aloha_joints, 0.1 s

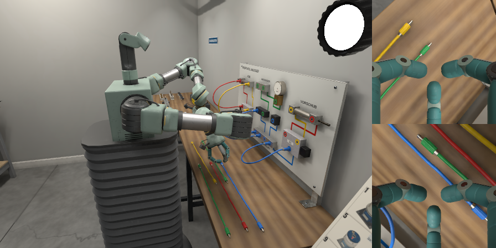R joints 84 15 -103 120 118 -138 65, 422 -98 67, 32 -37 -87, -1 92 -40, 20, tips 0 -18 133, 15 9 132, -16 9 132. L joints 110 28 -119 131 127 -115 37, 384 230 146, 10 48 -87, 14 86 49, 20, tips 0 19 133, 16 -9 132, -16 -9 132. Torso joints 399. Base. Camera 95 -955 610, 16 92 -35, 98 -18 -4
[1.919, 0.497, -2.075, 2.285, 2.222, -2.007, 0.642, 0.14, 0.000, 0.019, 0.133, 0.016, -0.009, 0.132, -0.016, -0.009, 0.132, 1.457, 0.254, -1.792, 2.103, 2.065, -2.415, 1.136, 0.14, 0.000, -0.018, 0.133, 0.015, 0.009, 0.132, -0.016, 0.009, 0.132, 0.399, 0.000, 0.000, 0.000]

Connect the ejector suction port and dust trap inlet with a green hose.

[1.797, 0.525, -2.097, 2.168, 2.151, -1.961, 0.633, 0.15, 0.000, 0.019, 0.133, 0.016, -0.009, 0.132, -0.015, -0.010, 0.132, 1.453, 0.265, -1.788, 1.981, 2.221, -2.368, 1.034, 0.14, 0.000, -0.019, 0.133, 0.016, 0.010, 0.132, -0.016, 0.010, 0.132, 0.398, 0.000, 0.000, 0.000]
